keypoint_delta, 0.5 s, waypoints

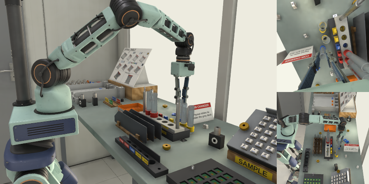R 204 259 1009, 0 100 0, -87 0 -50, 24. Base. Camera 383, 0 21 98, 100 0 0

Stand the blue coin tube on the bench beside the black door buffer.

R499506500519499510484500490 B500500500
